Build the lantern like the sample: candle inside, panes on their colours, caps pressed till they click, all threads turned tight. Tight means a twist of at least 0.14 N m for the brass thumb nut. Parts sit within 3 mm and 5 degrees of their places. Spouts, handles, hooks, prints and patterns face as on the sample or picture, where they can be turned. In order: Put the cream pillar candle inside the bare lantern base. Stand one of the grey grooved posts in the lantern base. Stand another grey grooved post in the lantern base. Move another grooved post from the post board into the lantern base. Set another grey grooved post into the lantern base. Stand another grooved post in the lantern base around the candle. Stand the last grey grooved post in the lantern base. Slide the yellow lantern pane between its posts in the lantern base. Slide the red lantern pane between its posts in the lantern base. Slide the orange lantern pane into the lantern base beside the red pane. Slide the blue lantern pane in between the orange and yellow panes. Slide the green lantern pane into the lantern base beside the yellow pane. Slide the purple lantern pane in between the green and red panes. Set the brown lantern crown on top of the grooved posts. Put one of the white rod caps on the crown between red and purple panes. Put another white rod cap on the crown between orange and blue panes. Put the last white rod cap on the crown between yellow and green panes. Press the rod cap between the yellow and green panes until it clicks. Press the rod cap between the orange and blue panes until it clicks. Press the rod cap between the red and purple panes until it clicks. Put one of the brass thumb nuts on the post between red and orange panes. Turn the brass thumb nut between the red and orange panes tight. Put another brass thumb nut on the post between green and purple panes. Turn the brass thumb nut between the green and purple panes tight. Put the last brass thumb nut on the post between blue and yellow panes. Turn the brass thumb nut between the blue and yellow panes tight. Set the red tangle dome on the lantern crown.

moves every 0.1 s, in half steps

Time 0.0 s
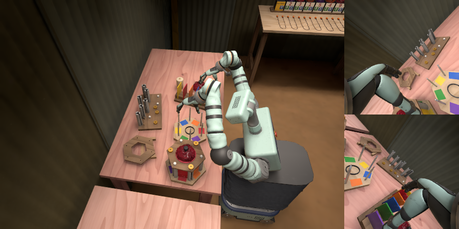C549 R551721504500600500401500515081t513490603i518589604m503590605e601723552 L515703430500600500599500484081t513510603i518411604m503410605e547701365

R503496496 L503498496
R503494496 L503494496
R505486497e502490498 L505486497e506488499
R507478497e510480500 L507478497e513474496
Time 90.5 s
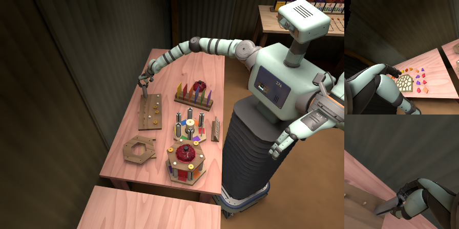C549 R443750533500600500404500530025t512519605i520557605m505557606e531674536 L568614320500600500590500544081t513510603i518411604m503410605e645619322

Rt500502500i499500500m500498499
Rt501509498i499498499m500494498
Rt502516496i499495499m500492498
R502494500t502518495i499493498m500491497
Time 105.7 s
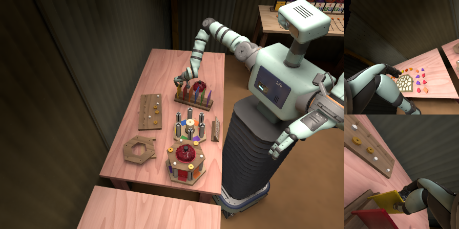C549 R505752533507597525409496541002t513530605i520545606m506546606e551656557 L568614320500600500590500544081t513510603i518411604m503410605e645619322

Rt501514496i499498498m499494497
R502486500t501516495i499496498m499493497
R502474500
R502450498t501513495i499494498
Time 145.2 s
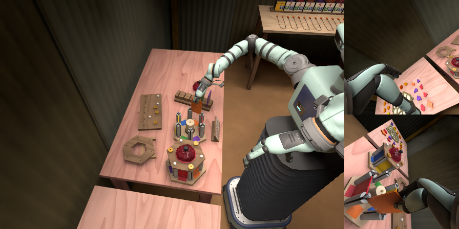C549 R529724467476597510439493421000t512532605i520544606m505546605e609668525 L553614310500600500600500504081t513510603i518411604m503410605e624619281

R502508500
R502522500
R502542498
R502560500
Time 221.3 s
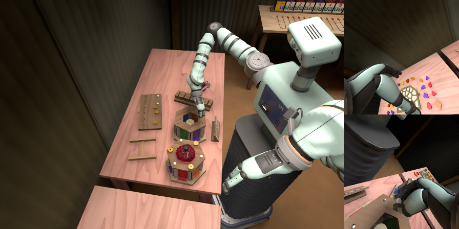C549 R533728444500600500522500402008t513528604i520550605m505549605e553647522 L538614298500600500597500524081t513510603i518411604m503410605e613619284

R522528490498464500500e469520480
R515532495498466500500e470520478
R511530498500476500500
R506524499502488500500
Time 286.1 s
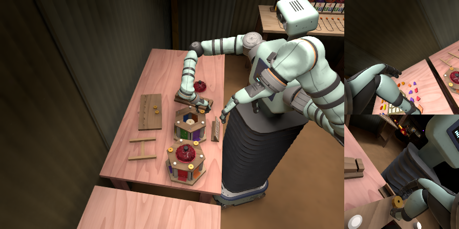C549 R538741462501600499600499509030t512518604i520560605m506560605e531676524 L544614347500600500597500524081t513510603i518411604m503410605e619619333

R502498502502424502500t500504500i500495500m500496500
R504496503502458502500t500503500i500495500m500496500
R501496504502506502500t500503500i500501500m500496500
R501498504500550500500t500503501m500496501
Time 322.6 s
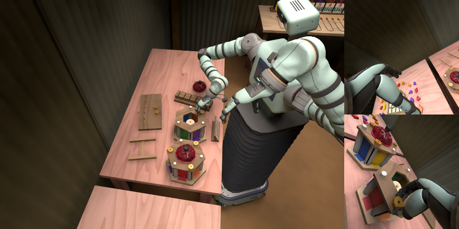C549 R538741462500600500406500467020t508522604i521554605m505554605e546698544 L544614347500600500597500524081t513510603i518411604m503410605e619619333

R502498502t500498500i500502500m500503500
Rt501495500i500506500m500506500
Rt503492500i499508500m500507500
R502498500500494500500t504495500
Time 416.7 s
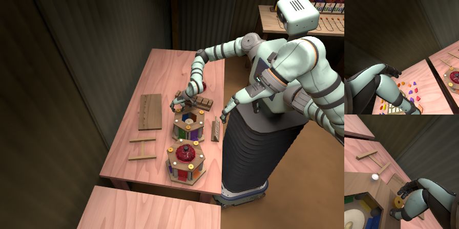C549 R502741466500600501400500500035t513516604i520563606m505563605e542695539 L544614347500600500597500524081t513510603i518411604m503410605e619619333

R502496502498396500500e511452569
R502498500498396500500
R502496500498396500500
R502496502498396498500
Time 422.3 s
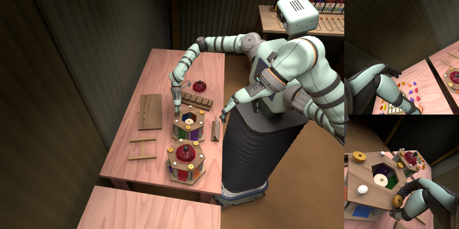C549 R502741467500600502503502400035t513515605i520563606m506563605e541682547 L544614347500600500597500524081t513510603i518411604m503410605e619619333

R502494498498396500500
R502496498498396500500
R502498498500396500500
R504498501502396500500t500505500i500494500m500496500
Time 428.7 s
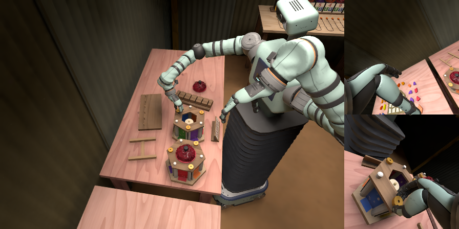C549 R502741466500600501552501415019t512524604i520556605m506556605e536685536 L544614347500600500597500524081t513510603i518411604m503410605e619619333

R502498500500592502500
R502496500498582500500
R502496502498566500500
R502496500498542500500
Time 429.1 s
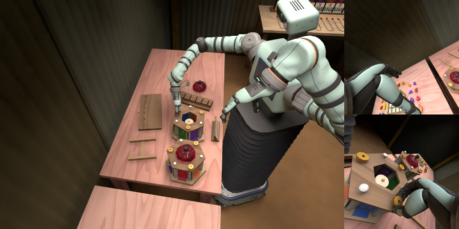C549 R502741466500600501494501400019t512524604i520556605m506555605e541681548 L544614347500600500597500524081t513510603i518411604m503410605e619619333

R502496500498518502500
Rt502509498m499495498
R502496500500500500500t502507498i500497499m499496498
hold
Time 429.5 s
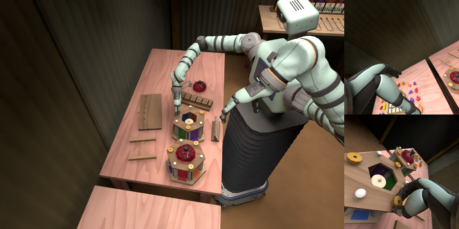C549 R502741466500600500486500401019t512524604i520556605m505555605e542681549 L544614347500600500597500524081t513510603i518411604m503410605e619619333

R502498500500510500500t503513497i499495499m500494498
R504502501500524500500t503517495i499493498m500492497
R504502501500544500500
R504502501502562500500t503518494i499492498m500492497
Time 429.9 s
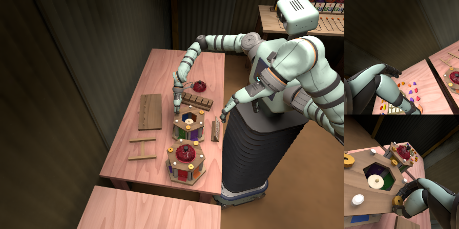C549 R502741466500600500468500405018t512524604i520556605m505554605e542679551 L544614347500600500597500524081t513510603i518411604m503410605e619619333

R504502501500572500500t504520493i498491498m500491496
R502500500500576500500t505522492i498490498m500489496
R502500500500558500500t506523491i498490497m499488495
R500500500500528502500
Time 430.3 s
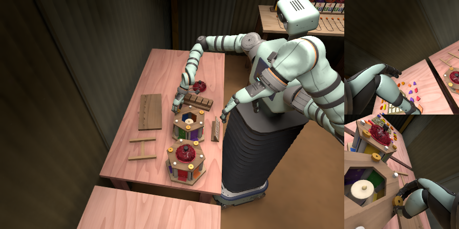C549 R502741466500600500427500432017t510525604i520555605m506555605e543682551 L544614347500600500597500524081t513510603i518411604m503410605e619619333

Rt508524491
R500500502500502500500
hold
R502500502500510500500
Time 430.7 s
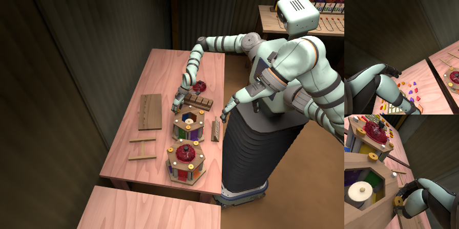C549 R502741466500600500424500434017t510525604i520554605m505554605e543683551 L544614347500600500597500524081t513510603i518411604m503410605e619619333

R502502502500524500500
R500502502502542500500
R502502502502556500500t509524491
R502502502500562500500
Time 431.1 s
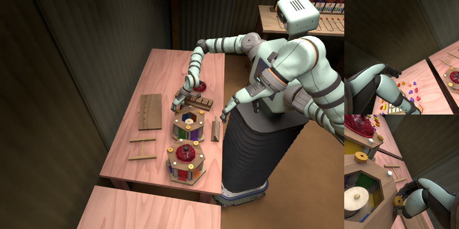C549 R502741466500600500412500453017t509525604i520554605m505554605e543687548 L544614347500600500597500524081t513510603i518411604m503410605e619619333

R500502502500564500500
R500502502500548500500t511524490
R500500502502522500500
Rt514525490
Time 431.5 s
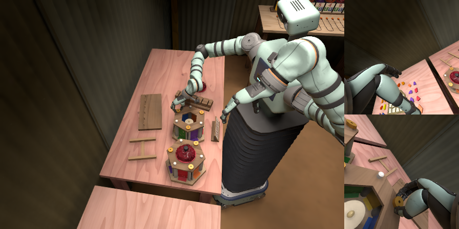C549 R502741466500600500401500489017t507525604i520554604m505555605e542691542 L544614347500600500597500524081t513510603i518411604m503410605e619619333

R501502504
R501502504500502500500t514524491i498493498m500489495
R501500504500492500500t507512497i499496499m500494498
R499498504500478500500t499500500i500499500m499500500
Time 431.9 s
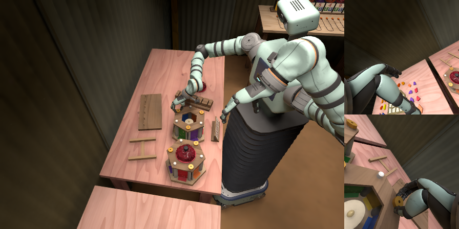C549 R502741466499600500401499486017t508525604i520554605m506555605e542691543 L544614347500600500597500524081t513510603i518411604m503410605e619619333

R499498504500478500500t499499500i500501500m499501500
R501498504500488500500t500499500i500502500m500502500
Rt500499500i500502500m500502500
R502498502t500497500i500503500m500503500
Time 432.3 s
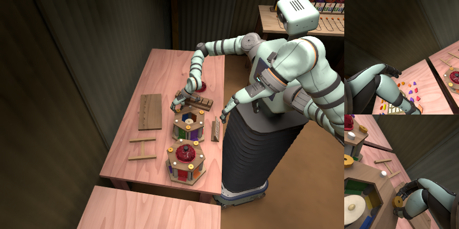C549 R502741466500600500403500476021t507522604i520556605m505556605e542690545 L544614347500600500597500524081t513510603i518411604m503410605e619619333

Rt502492500i500508500m500506500
Rt504493500
R502496500500490500500t504496500i500504500
R502494500500476500500t504505500i499498500m500497500
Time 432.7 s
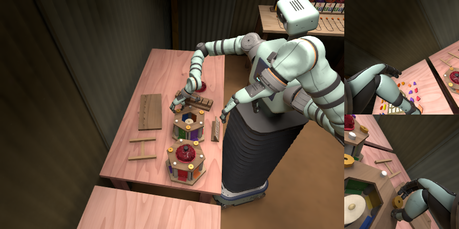C549 R502741466500600500404500473035t510516604i520563605m505562605e542689545 L544614347500600500597500524081t513510603i518411604m503410605e619619333

R502494500500466500500i499496500
R502496502500466500500m500496500
R502498502500478500500t501504500i500497500m500496500
Rt500503500i500497500m500496500
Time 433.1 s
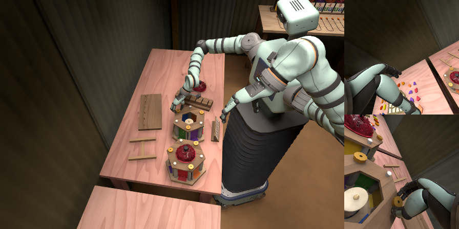C549 R502741466500600500411500454025t513521604i520560605m505558605e543687548 L544614347500600500597500524081t513510603i518411604m503410605e619619333

Rt500501500m500496500
R500496500500502500500t500498500i500497500m500496500
Ri500497501m501500500
hold
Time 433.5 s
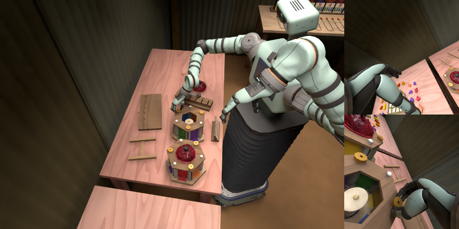C549 R502741466500600500412500453023t513520604i520556605m505555605e543687548 L544614347500600500597500524081t513510603i518411604m503410605e619619333

Ri500496500
R504498503500502500500i500494500m500501500
R504500503500516500500t500505499i500497499m500497499
R504502503500530500500t501516496i499492497m499492497
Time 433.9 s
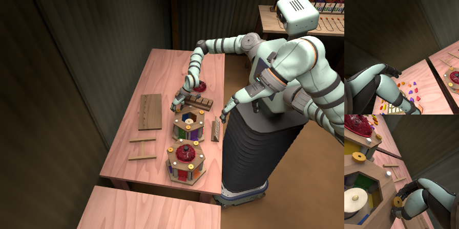C549 R502741466500600500409500458022t513520604i520554606m506555605e543687548 L544614347500600500597500524081t513510603i518411604m503410605e619619333

R504502501500540500500t502525492i498487495m499488495
R502500500500546500500t504526491i498486495m499488495
R502500502500550500500t506526490i497485495m499488495e490516466
R502500502500550500500i497486495m499487495
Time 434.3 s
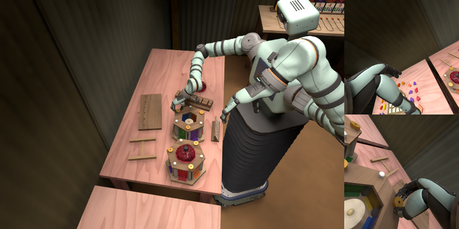C549 R502741466500600500401500489017t508524603i521552605m505554605e542691542 L544614347500600500597500524081t513510603i518411604m503410605e619619333

R502500502502550500500t510525490
R501500504502546500500m500486494
R503500505500530500500t515525490
hold
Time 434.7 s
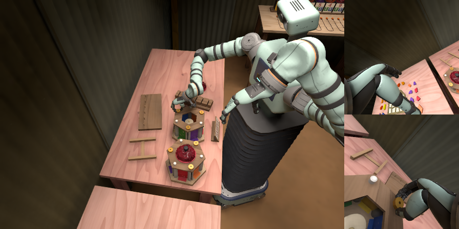C549 R502741466500600500402500520016t503524603i520551605m506554605e540694535 L544614346500600500597500524081t513510603i518411604m503410605e619619333

R503500505t518526490m498485493
hold
R503500505500498500500
R503498505500486500500t519526489
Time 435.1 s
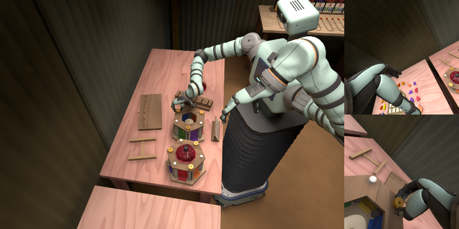C549 R502741466500600500402500519016t504524603i521551605m505554605e540694535 L544614347500600500597500524081t513510603i518411604m503410605e619619333

R503496505500474500500t514521493i498491496m499489495
R501498504500480500500t505507499i499497499m500496499
Rt498500500i500499500m500501500
Rt498499499i500501500m500502500
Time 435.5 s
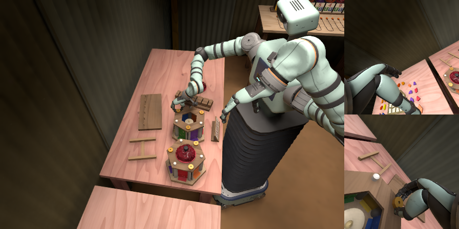C549 R502741466499600500400499506018t506523604i521552605m505555605e541693538 L544614347500600500597500524081t513510603i518411604m503410605e619619333

R502498502t498499500i500501500m500502500
Rt499498500i500502500m500502500
Rt501495500i500507500m500505500
Rt505493501i499511500m500508500
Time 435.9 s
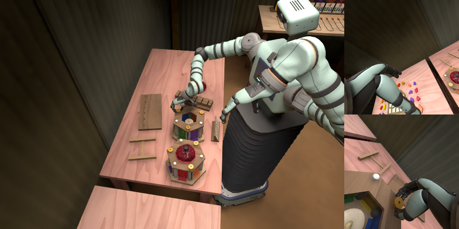C549 R502741466500600500400500507024t504520603i521555605m505558605e541693538 L544614347500600500597500524081t513510603i518411604m503410605e619619333

Rt506494501i499509500m500506500
Rt506497501
Rt504499500
Rt503500500
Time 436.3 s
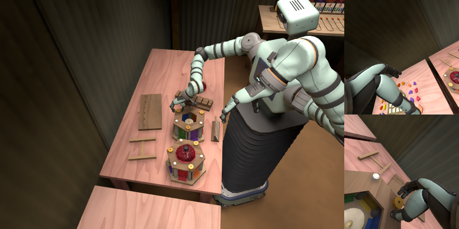C549 R502741466500600500400500507037t511515604i520564605m505564605e541693538 L544614347500600500597500524081t513510603i518411604m503410605e619619333

hold
hold
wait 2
R502496502500504500500
R502486502500516500500
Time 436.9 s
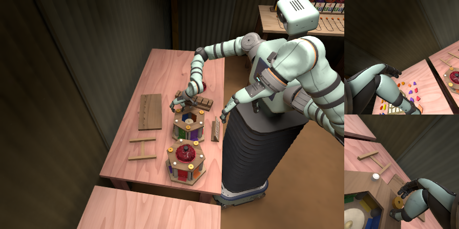C549 R502741466500600500400500507037t512515604i520564605m505564605e541693538 L544614347500600500597500524081t513510603i518411604m503410605e619619333

R503472505500526500500t500502500i500498500m500498500
R505460515500522500500t501507499i499497499m500497499
R508454534500510500500t500502500i500498500m500499500
R514462566500506500500t501508499i500496500m500497499e510466557
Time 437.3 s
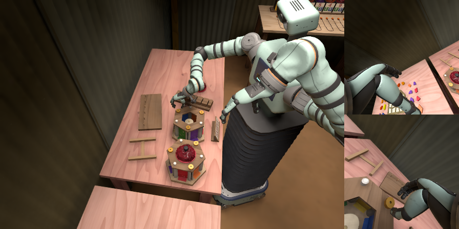C549 R502734469500600500402500522031t513519604i520562605m505562605e540691539 L544614346500600500597500524081t513510603i518411604m503410605e619619333

R519476593500506500500t500498501i500500501m500500501
R525488606500506498500
R530496610500508498500i500502500
R533502606500510500500m500501500
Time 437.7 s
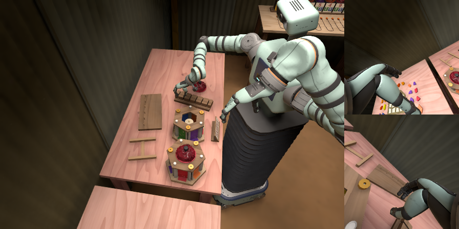C549 R507731491500600500404500527032t513517605i520562606m505562605e549684558 L544614347500600500597500524081t513510603i518411604m503410605e619619333

R536506602502510500500
R539510603502510500500
R542510602500510498500
R544512598500512498500
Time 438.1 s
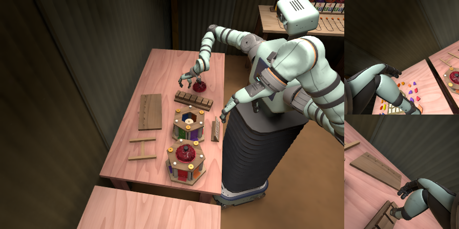C549 R516733513500600500406500534033t513517605i520562605m505562605e564673574 L544614347500600500597500524081t513510603i518411604m503410605e619619333

R549514597502514500500
R551516595502514500500
R553518594500514500500
R556524590500516500500
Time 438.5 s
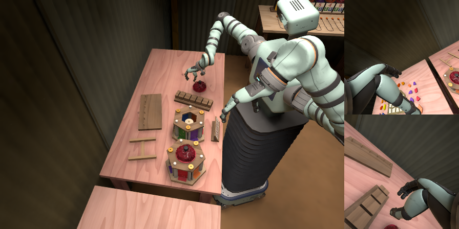C549 R526737534499600500410500543033t513517605i520562605m505562605e578658582 L544614347500600500597500524081t513510603i518411604m503410605e619619333

R559528587500516498500
R560534583500518498500
R557542576502520500500
R548552560502520500500
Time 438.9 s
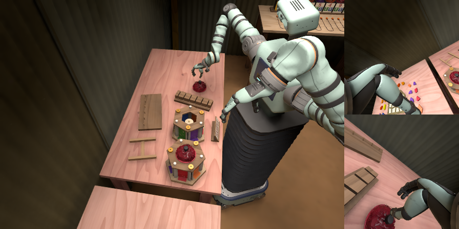C549 R539746552500600500416500555033t513517605i520562605m505562605e585648583 L544614347500600500597500524081t513510603i518411604m503410605e619619333

R533556541500518500500
R518546522500512498500
R507530507500506498500
R504512501
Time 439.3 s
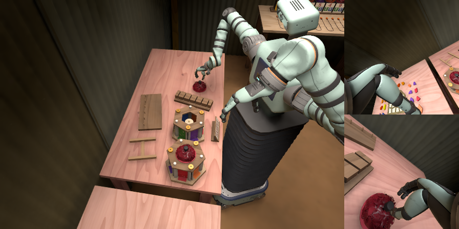C549 R544756558500600500422501563033t513517605i520562605m505562605e586655585 L544614347500600500597500524081t513510603i518411604m503410605e619619333

R502500498
hold
hold
hold
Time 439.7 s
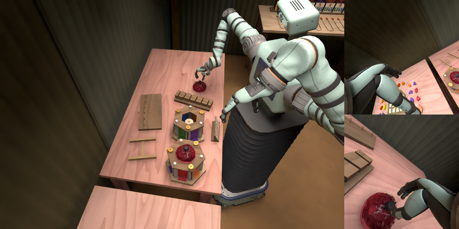C549 R544757558500600500422500563033t513517605i520562605m505562605e586656585 L544614347500600500597500524081t513510603i518411604m503410605e619619333

hold
hold
R500496498
hold
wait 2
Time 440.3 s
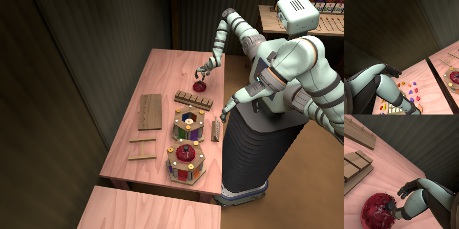C549 R543756558500600500422500563033t513517605i520562605m505562605e586656585 L544614347500600500597500524081t513510603i518411604m503410605e619619333

R502506498
R502514498
R502520498502500502500
R502526498t500504500i500497500m500497500
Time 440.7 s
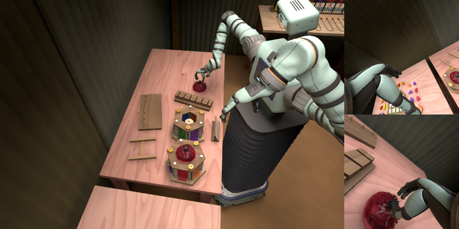C549 R544760557500600500422499563033t513517605i520562605m505562605e586660585 L544614347500600500597500524081t513510603i518411604m503410605e619619333

R502524500t500506500i500495500m500495500
R502516500t500506500m500495500
R502506500t500506500i500495500m500495500
Rt500505500i500495500m500495500
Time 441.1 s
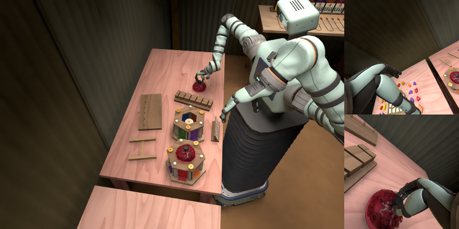C549 R544764558499600500422499563020t513524605i520556605m505556605e586664585 L544614347500600500597500524081t513510603i518411604m503410605e619619333

Rt500505500i500495500m500495500
Rt500501500i500495500m500499500
Rt500505498i500499499m500498499
Rt501512496i499497499m500496498
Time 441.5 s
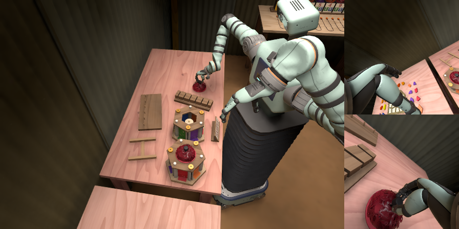C549 R544764558499600500422499563018t513524605i520554606m505555606e586664585 L544614347500600500597500524081t513510603i518411604m503410605e619619333

Rt501518494i499494498m500493497
Ri499492498m499492497
hold
R502484498
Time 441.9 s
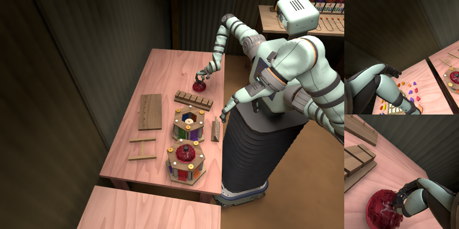C549 R544764558499600500422499563015t513526604i520554605m505555605e586664585 L544614347500600500597500524081t513510603i518411604m503410605e619619333

R500470498t502516495m500492497
R496456497500496500500
R489446492500492500500
R470438476500486500500
